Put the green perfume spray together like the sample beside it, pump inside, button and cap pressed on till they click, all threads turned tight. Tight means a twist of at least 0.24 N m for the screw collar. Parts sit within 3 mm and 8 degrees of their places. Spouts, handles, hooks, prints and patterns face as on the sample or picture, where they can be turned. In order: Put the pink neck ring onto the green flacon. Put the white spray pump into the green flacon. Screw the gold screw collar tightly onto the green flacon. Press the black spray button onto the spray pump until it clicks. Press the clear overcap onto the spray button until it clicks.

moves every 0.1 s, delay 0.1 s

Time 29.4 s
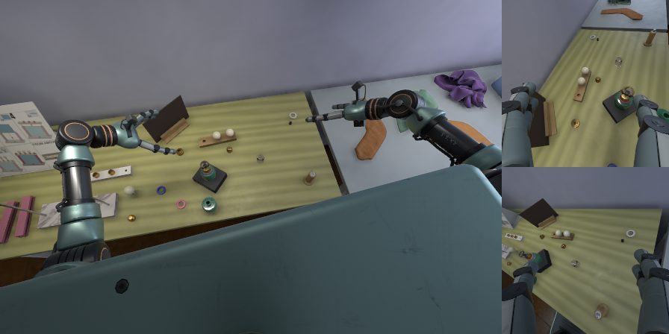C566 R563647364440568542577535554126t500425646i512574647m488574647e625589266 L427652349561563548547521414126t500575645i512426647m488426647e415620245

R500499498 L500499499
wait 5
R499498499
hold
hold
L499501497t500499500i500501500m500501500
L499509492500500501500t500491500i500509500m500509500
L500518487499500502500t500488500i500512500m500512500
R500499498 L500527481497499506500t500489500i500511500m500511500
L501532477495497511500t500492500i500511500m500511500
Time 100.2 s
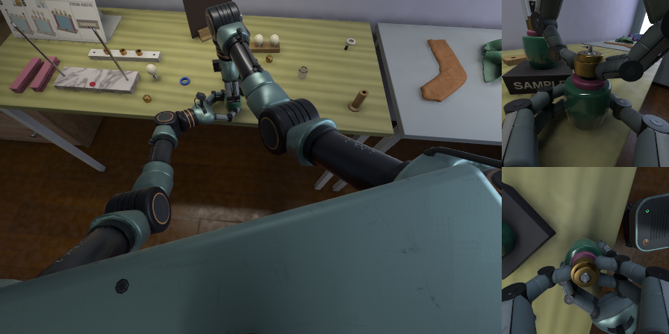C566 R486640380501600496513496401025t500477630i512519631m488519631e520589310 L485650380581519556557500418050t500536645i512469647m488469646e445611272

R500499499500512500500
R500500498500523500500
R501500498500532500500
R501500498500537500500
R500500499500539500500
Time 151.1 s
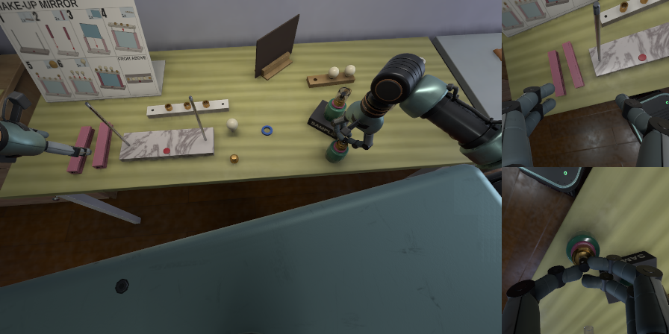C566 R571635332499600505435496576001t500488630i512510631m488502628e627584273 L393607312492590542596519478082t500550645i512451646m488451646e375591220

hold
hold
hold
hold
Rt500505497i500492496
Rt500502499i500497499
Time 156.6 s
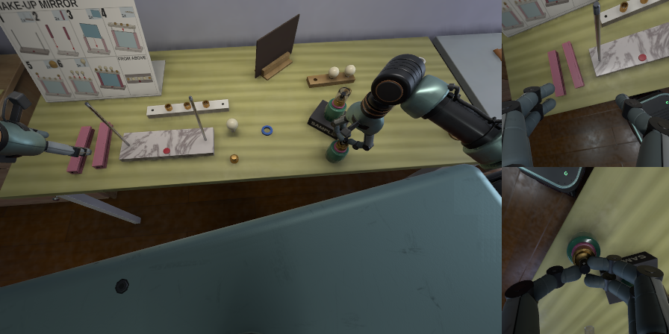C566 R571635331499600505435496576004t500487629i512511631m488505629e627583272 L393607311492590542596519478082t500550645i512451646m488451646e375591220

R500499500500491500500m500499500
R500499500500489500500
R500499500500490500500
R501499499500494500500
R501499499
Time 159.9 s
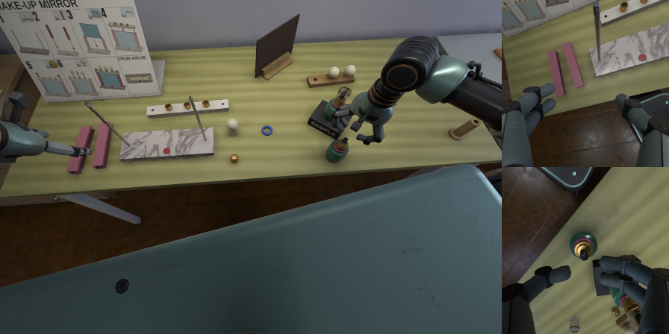C566 R570627331498600504423496564034t500474629i512525631m488525631e631570276 L393607311492590542596519478082t500550645i512451646m488451646e374591220

R501505500t500505500i500495500m500496500
R501510500t500502499i500498499m500499499
R500512499t500504499i500497499m500497499
R500512498t500499500m500499500
R500512498t500501500i500498500m500498500
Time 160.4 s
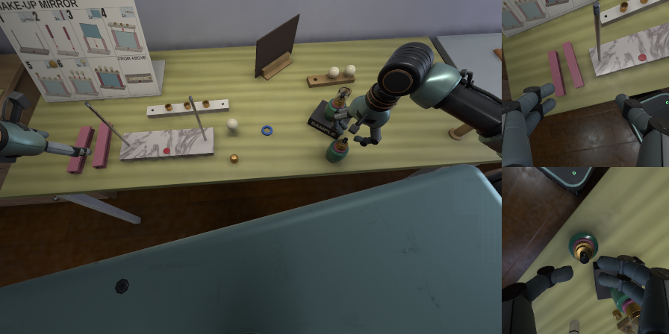C566 R570631332498600504423496564028t500477629i512522630m488522630e628579274 L393607311492590542596519478082t500550645i512451646m488451646e374591220

R500510499t500501501m500498501
Rt500501500i500499500m500499500
R501500499t500503499i500497499m500498499
R501499499t500501500i500499500m500499500
Rt500502499i500498499m500498499
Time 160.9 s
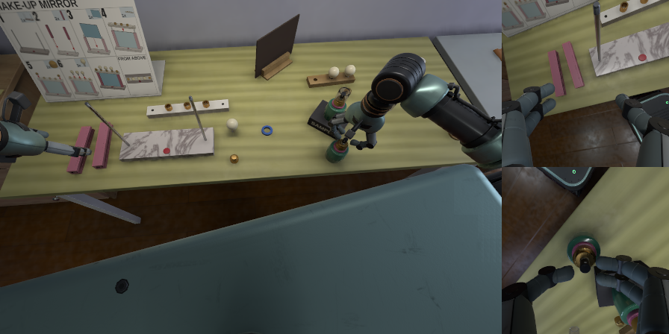C566 R571635332499600504423496564024t500479629i512519630m488520630e627583273 L393607311492590542596519478082t500550645i512451646m488451646e374591220

Rt500503501i500497501m500497501
Rt500504501i500496501m500496501
Rt500504501i500496501m500496501
Rt500504500i500495500m500495500
Rt500503500i500495500m500495500
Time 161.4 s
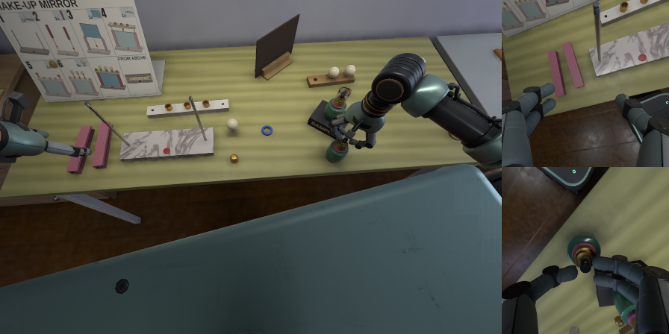C566 R571635332498600504423496564015t500483630i512515631m488516631e627583273 L393607311492590542596519478082t500550645i512451646m488451646e375591220

Rt500503500i500495500m500495500
Rt500503500i500495500m500495500
Rt500504500i500499500m500495500
Rt500499500m500495500
Rt500500499i500499499m500497499
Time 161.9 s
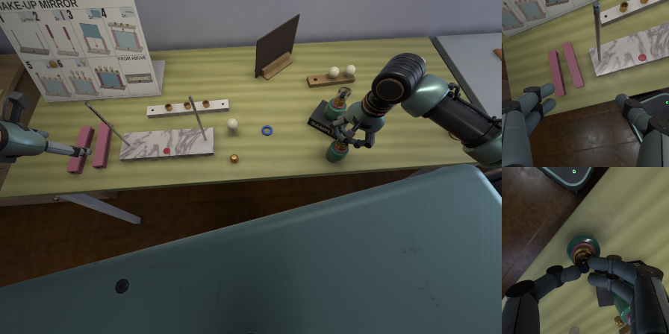C566 R571635332498600504423496564006t500487630i512511631m488509631e627583273 L393607311492590542596519478082t500550645i512451646m488451646e375591220

Rt500502498i500496498m500499499
Rt500504497i500495498m500499498
Rt500505497i500494497m500498498
hold
Rt500505498
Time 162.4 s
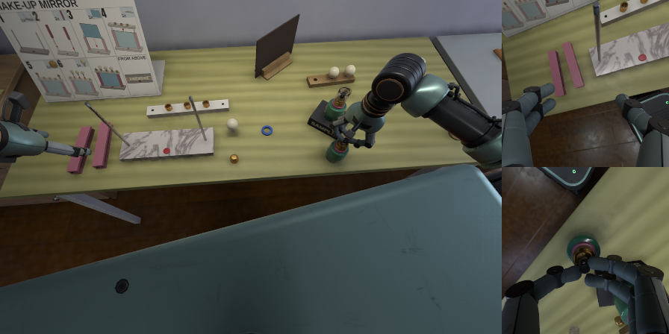C566 R571635332498600504423496564004t500487629i512511631m488506629e627583273 L393607311492590542596519478082t500550645i512451646m488451646e375591220

hold
hold
R500499499500495500500
R500499499501491500500
hold
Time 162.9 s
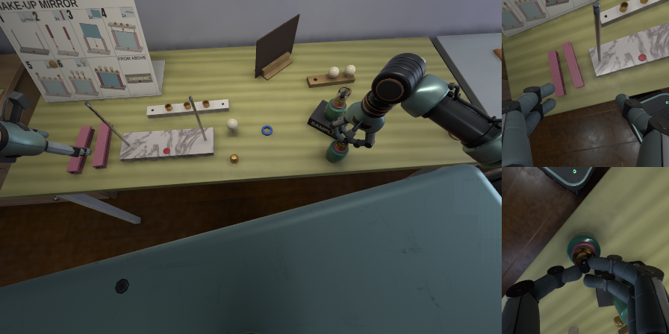C566 R570635332498600504420496560003t500488629i512511631m488505628e627582273 L393607311492590542596519478082t500550645i512451646m488451646e375591220

R500499499500498500500
hold
hold
Rt500503498i500495498
Rt500501499i500498499
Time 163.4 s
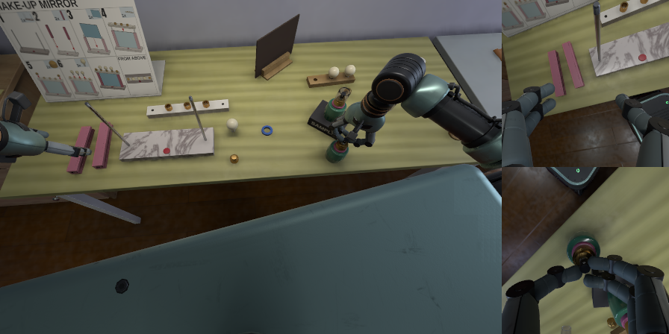C566 R570635332498600505418496557003t500488629i512511631m488505628e627583273 L393607311492590542596519478082t500550645i512451646m488451646e375591220

Rt500499500i500501500m500501500
Rt500498500i500502500m500502500
Rt500496500i500504500m500504500
Rt500495500i500505500m500505500
Rt500489500i500511499m500515501
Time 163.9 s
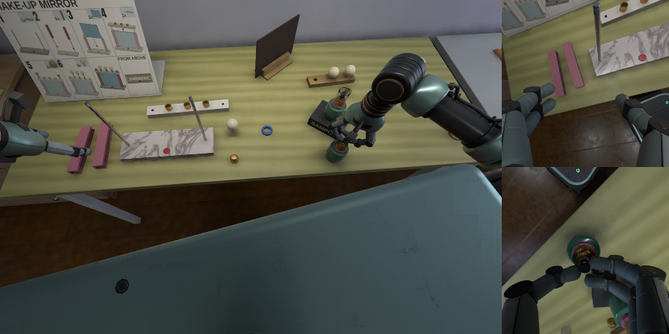C566 R570635332498600505418496557009t500485630i512514631m488507628e627583273 L393607311492590542596519478082t500550645i512451646m488451646e375591220

Rt500490501i500510500m500516502
Ri500508500m500513502
Rm500507501
Rt500499500
Rt500500499
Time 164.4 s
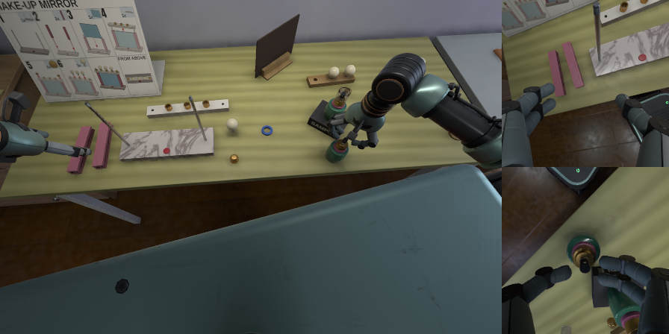C566 R570635332498600505418496557033t500474630i512525631m488524630e627583273 L393607311492590542596519478082t500550645i512451646m488451646e375591220

Rm500501500
hold
R501499499
R501494499
R500490499
R500487499
R500486499
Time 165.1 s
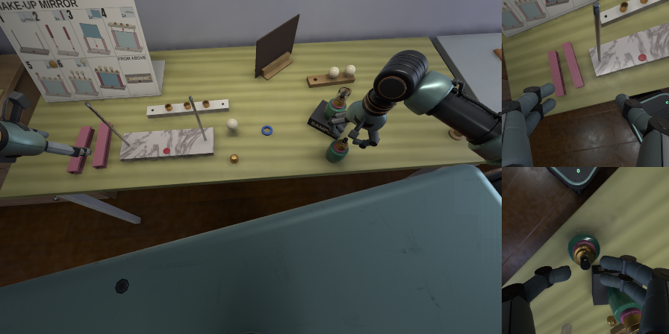C566 R570633332498600505418496557034t500474629i512525631m488525630e628580274 L393607311492590542596519478082t500550645i512451646m488451646e374591220

R500486499
R500488499
R501493499
R501497499
hold
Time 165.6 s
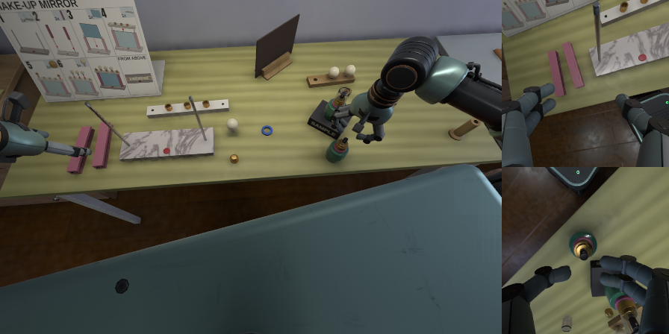C566 R570627332498600505418496557034t500474629i512525631m488525630e631570276 L393607311492590542596519478082t500550645i512451646m488451646e375591220

hold
R499492502500503500500t500496500i500504499m500504500
R498487506500506500500t500490504i500512507m500513507
R498489506500511500500t500487510i500512511m500512511
R500495504501516500500t500488512m500509510
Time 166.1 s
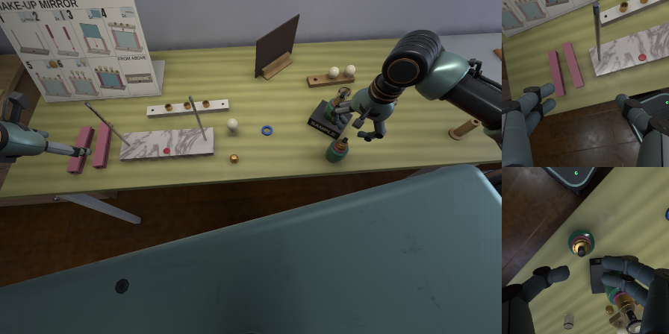C566 R570624333498600505421496561042t500470630i512529632m488529632e629575277 L393607311492590542596519478082t500550645i512451646m488451646e374591220

R501498503502518499500i500507507m500507507
R502498502502518499500
R501498501502518500500i500503502
R502499501501518500500
R502499502501518500500
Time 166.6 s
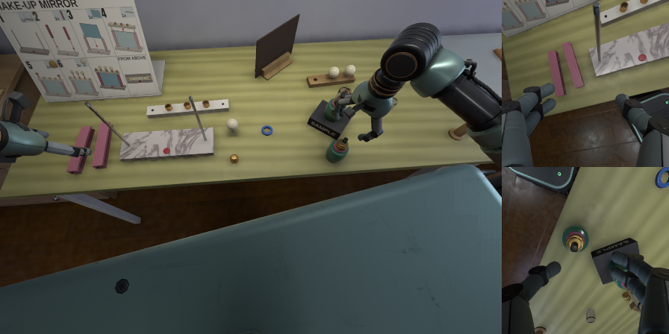C566 R570622336501600507444494583067t500458643i512542644m488542644e626581278 L393607311492590542596519478082t500550645i512451646m488451646e374591220

R502499502502518500500
R502500501501519500500t500499500
R502500501500518500500
R502500502500518501500
R502500502500518502500
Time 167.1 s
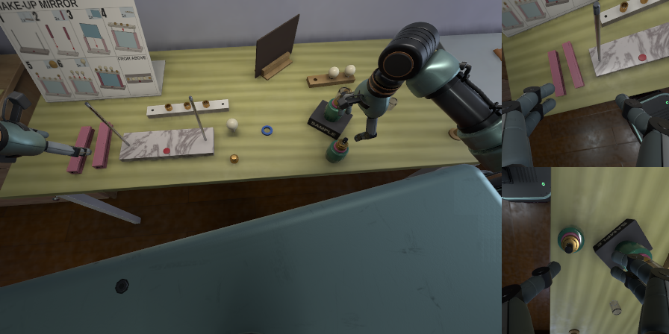C566 R571623337503600508479493598067t500458643i512542644m488542644e623587279 L393607311492590542596519478082t500550645i512451646m488451646e374591220

R503500501499518502500
R503500501499518502500
R502501501499518502500
R502501501498518502500
R503501501497517501500
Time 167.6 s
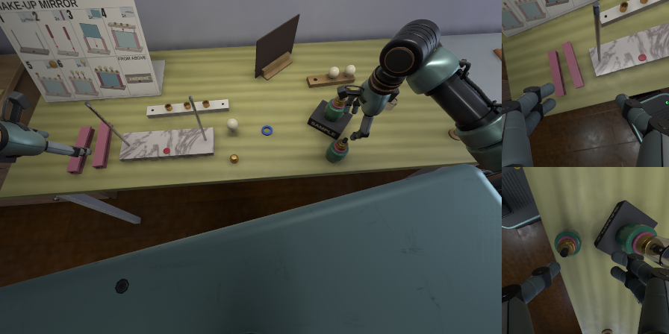C566 R572623338502600505511494599067t500457643i512542644m488542644e623587279 L393607311492590542596519478082t500550645i512451646m488451646e374591220

R503501502498517501500
R503501502498518501500
R504502501498516501500
R505505502499510501500
R506507503500505500500
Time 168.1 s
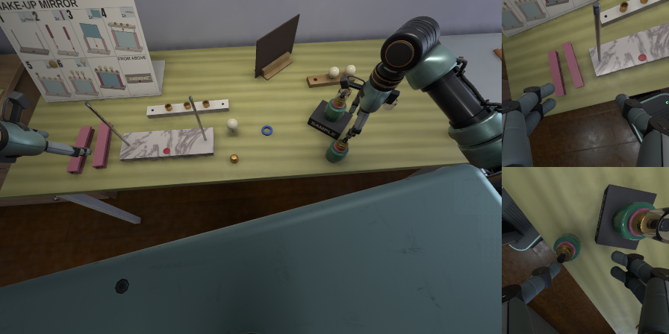C566 R574625340500600500544500590068t500457643i512542644m488542644e621589280 L393607311492590542596519478082t500550645i512451646m488451646e375591220

R504507501
R501505500
R500505499
R500505499
R500505499
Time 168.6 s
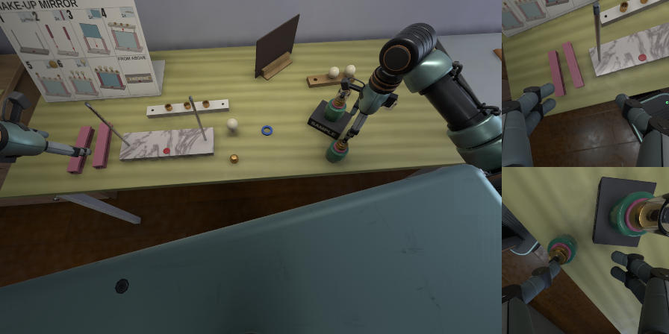C566 R575628341500600500546500589068t500457642i512542644m488542644e621590279 L393607311492590542596519478082t500550645i512451646m488451646e375591220

R500508499
R501511499t500499501
R501513500
R502514500t500498502
R502516501t500498503
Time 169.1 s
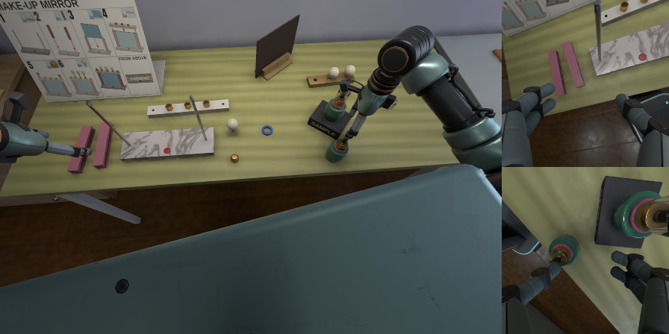C566 R575629341499600498546502589067t500458641i512542644m488542644e620592280 L393608312492590542596519478082t500550645i512451646m488451646e375591221

R502517501
R502518501t500497504
R502518501504501498500
hold
R502515501t500496504
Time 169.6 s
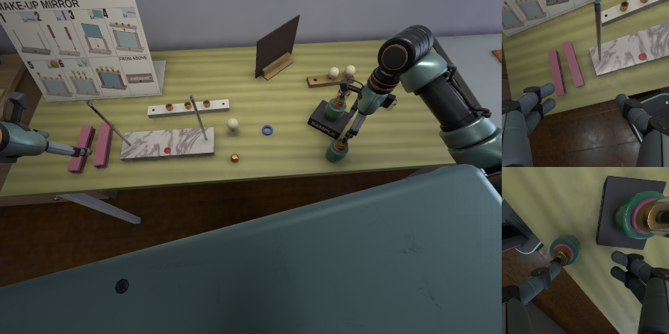C566 R575630341498600496545504589067t500458641i512542644m488542644e619593281 L393608312492590542596519478082t500550645i512451646m488451646e375591221

R502513500
R502510500
R502508499t500497503
R501505499
R501503499
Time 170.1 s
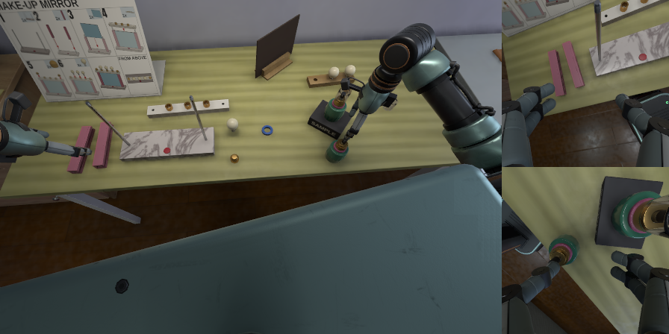C566 R575629341498600497546503589068t500456644i512542644m488542644e620591280 L393608312492590542596519478082t500550645i512451646m488451646e375591221

R501501499
R501499498
R500496498t500499500
R500494499
R500494499t500502498
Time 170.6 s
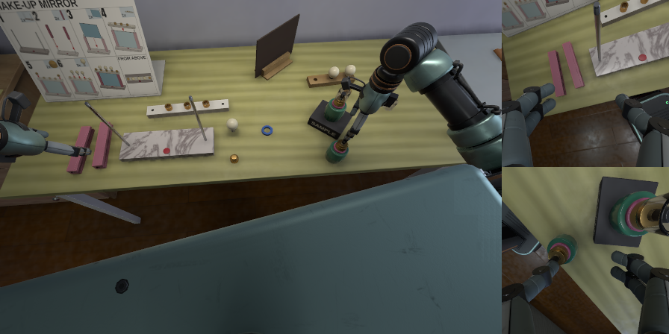C566 R575628340500600499546501589070t500455645i512542644m488542644e621590279 L393607311492590542596519478082t500550645i512451646m488451646e374591220

hold
hold
R501500499
hold
R501498499t500503496i500496494m500496494
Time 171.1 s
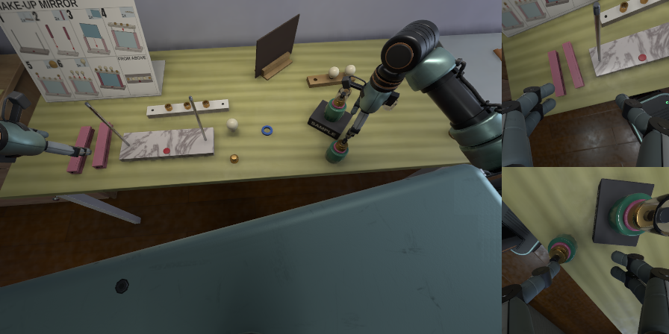C566 R575627341500600500546500589068t500457643i512542644m488542644e621589279 L393607311492590542596519478082t500550645i512451646m488451646e374591220

R504489502500501500500t500506493i500490487m500495494
R509481507500502500500t500505493i500495493m500495493
R519482516502506499500t500503495i500496493m500496493
R529488525504511497500t500502497i500498496m500496493
R534494529506514496500t500501498m500497495
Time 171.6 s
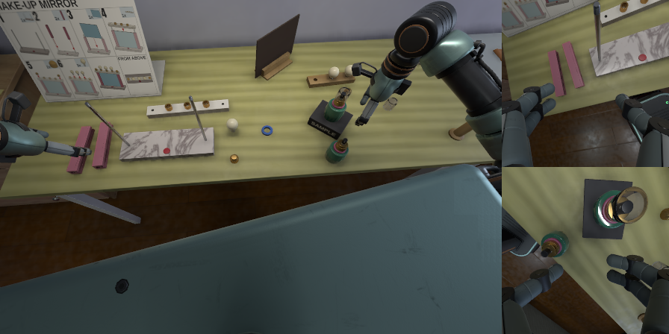C566 R583620348503600503554496584052t500464635i512533632m488534633e624581282 L393607311492590542596519478082t500550645i512451646m488451646e375591220

R533500527508515495500t500501497
R531504525508516495500t500502496
R529506523508517496500t500502499i500499500m500499500
R528508523507518499500t500502502i500498499m500497499
R528510522504518501500t500501499i500501500m500500499
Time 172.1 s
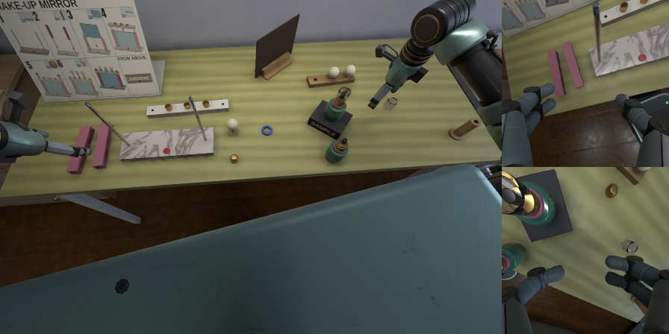C566 R600622362511598513577483562048t500466632i512531631m488531631e625580283 L393607311492590542596519478082t500550645i512451646m488451646e374591220

R527511521502517502500t500501499i500501500m500501500
R525511519500517503500t500500498
R523511518498518504500t500500498
R523513517497518505500t500500499
R523515517497517506500
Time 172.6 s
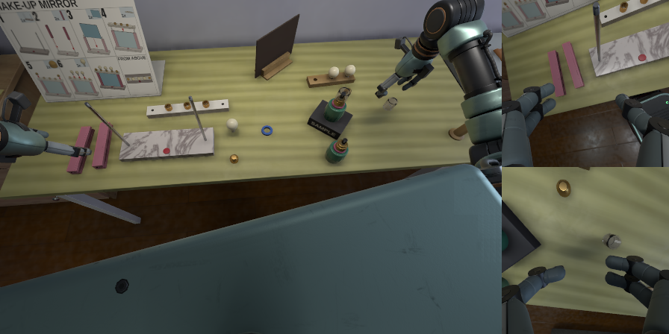C566 R614629373508599508594490533048t500467630i512532630m488532631e616588291 L393607311492590542596519478082t500550645i512451646m488451646e374591220

R523517516496516505500
R521518514496514504500
R518518512497512503500
R516518510499510502500
R513516507499508500500
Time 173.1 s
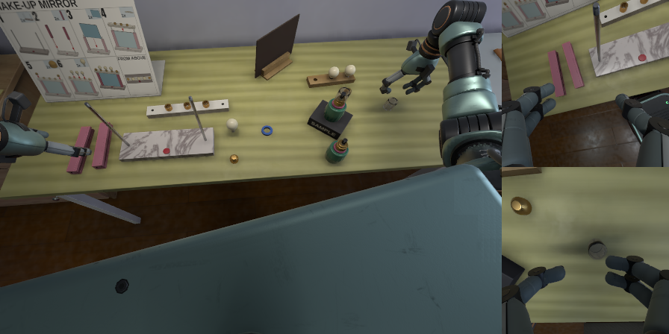C566 R624639381500600500600500508048t500467630i512532630m488532631e606587303 L393607311492590542596519478082t500550645i512451646m488451646e374590220

R509514503
R506512501
R504507500501501500500
hold
R500499499
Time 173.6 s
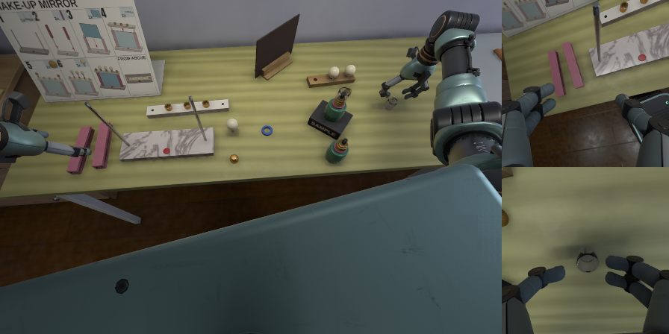C566 R628645382500600500600500504048t500467630i512532630m488532631e603587306 L393607311492590542596519478082t500550645i512451646m488451646e374590220

hold
hold
hold
R501506497i500499500m500499500
R502513495t500503500i500498499m500498499
R502517496t500500501i500499500m500499500
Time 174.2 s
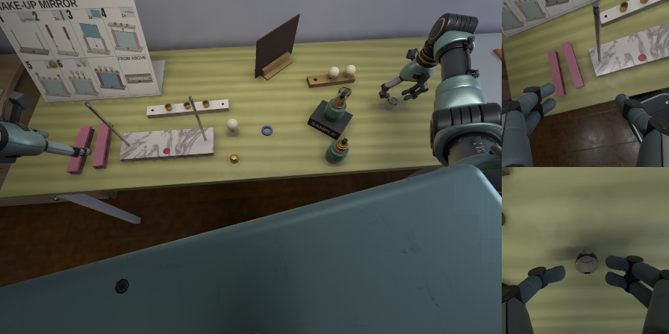C566 R628648381500600500600500504047t500467630i512531630m488531630e603587306 L393607311492590542596519478082t500550645i512451646m488451646e374590220

R501517498t500502500i500498500m500498500
R500513499t500502500i500498501m500498501
R500509499t500501500i500499500m500499500
R500504499t500504498i500496499m500495499
Rt500501500i500499500m500499500
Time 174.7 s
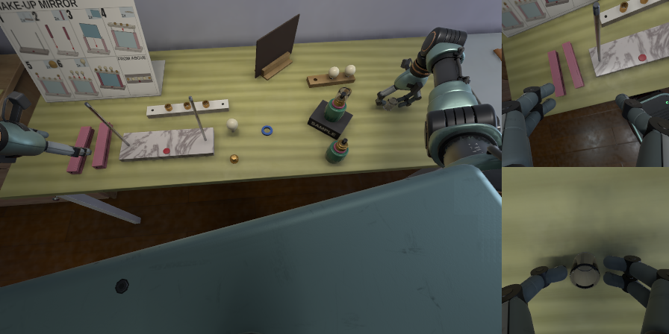C566 R628655381500600500600500504043t500469630i512529630m488529631e602588306 L393607311492590542596519478082t500550645i512451646m488451646e374590220

hold
hold
Rt500505500i500495500m500495500
hold
Ri500495500m500495500
Rt500503500i500495500m500495500
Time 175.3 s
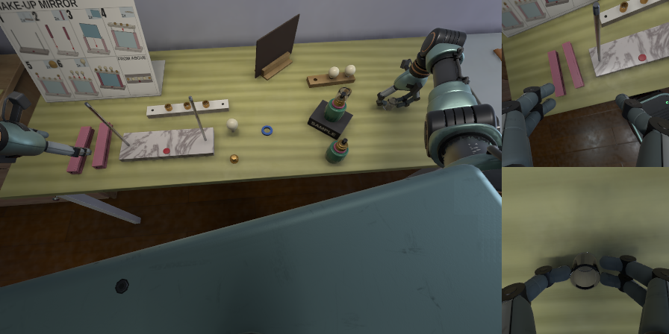C566 R628655381500600500600500504031t500475630i512524630m488524630e601588306 L393607311492590542596519478082t500550645i512451646m488451646e374590220

Ri500495500m500495500
Rt500502500i500495500m500495500
Rt500500499i500499500m500499500
Rt500504497i500497498m500497498
Rt500508496i500495497m500494497
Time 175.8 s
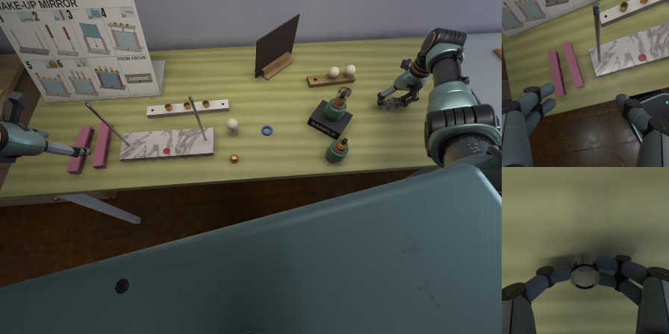C566 R628655381500600500600500504027t500476629i512520631m488520631e602588306 L393607311492590542596519478082t500550645i512451646m488451646e374590220

Rt500509496i500494497m500493497
Rt500510496i500492497m500492497
hold
Ri500491497
Rm500491496
hold
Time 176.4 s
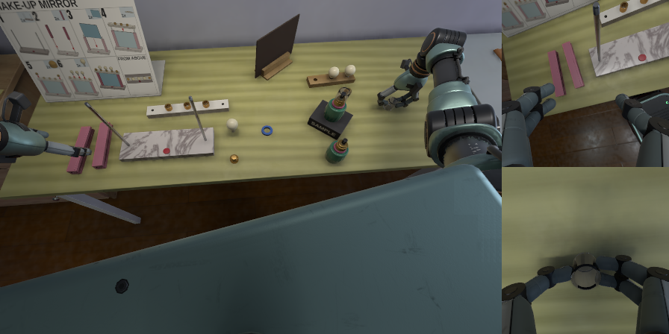C566 R628655381500600500600500504026t500477629i512520631m488520631e602588306 L393607311492590542596519478082t500550645i512451646m488451646e374590220

R499494498
R499486498
R496478497
R490473495501499500500
R483471492502497499500
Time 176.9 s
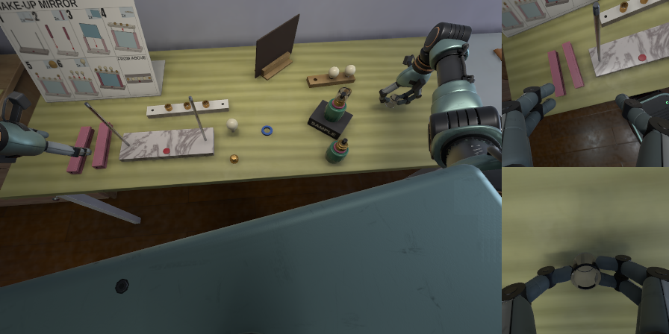C566 R627648381500600500600500504026t500477629i512520631m488520631e605589303 L393607311492590542596519478082t500550645i512451646m488451646e374590220

R476471489502496499500
R471471485503496499500
R468472483505496499500
R466474480506495499500
R464474476506494499500
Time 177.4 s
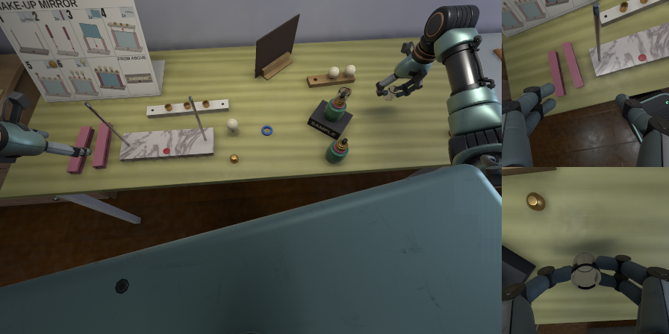C566 R613633374503600508599496511026t500477629i512520631m488520631e616589290 L393607311492590542596519478082t500550645i512451646m488451646e374590220

R462475473506492498500
R461478470505491497500
R460481467502489497500
R461485464499488497500
R465490462498488497500t500509497i500491495
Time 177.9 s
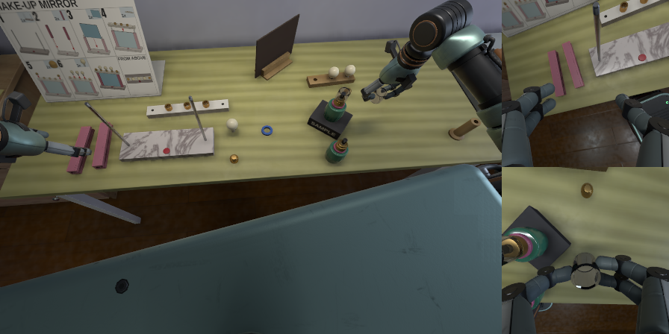C566 R593623360507598516596489526026t500477629i512520631m488520631e626579282 L393607311492590542596519478082t500550645i512451646m488451646e374591220

R467494460497487497500
R470497459496487497500
R475502461496490498500
R481506464497492498500
R487507469498494499500
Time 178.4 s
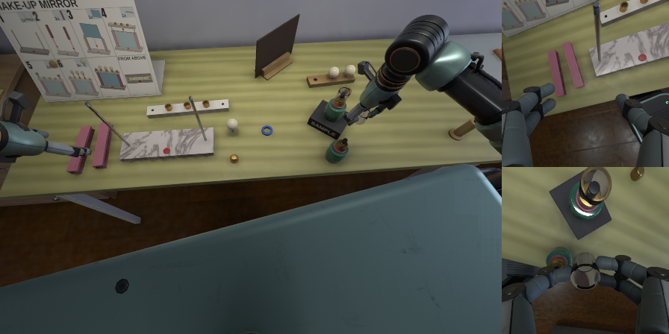C566 R576621339510599513587485547026t500477629i512520631m488520631e627578278 L393607311492590542596519478082t500550645i512451646m488451646e375591220

R491508475499496499500
R494508481
R497506488
hold
hold
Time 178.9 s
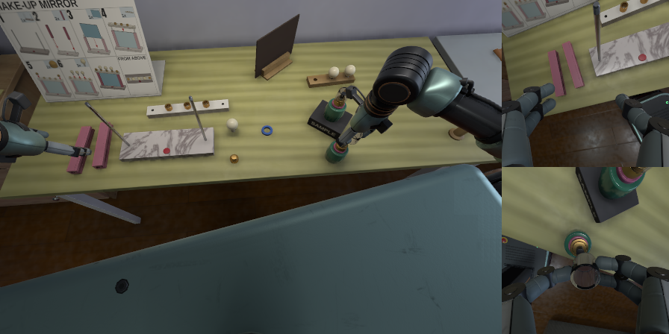C566 R571625327511599512584484553026t500477629i512520631m488520631e629576275 L393607312492590542596519478082t500550645i512451646m488451646e375591220

hold
hold
R499501503501499499500
R495504505501500498500
R493507503
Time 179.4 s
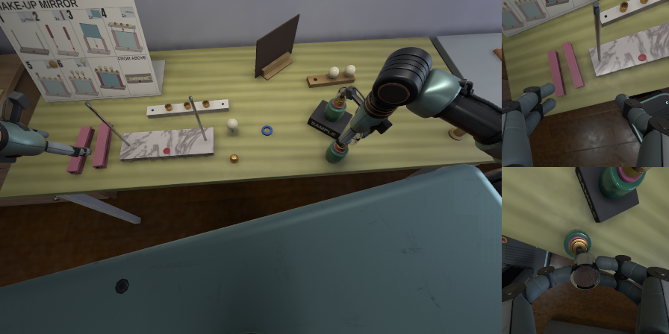C566 R571625328511599512583484553026t500477629i512520631m488520631e628581274 L393607312492590542596519478082t500550645i512451646m488451646e375591220

R495510500499500499500
R498512499
R499510498
R500507498
R500504499
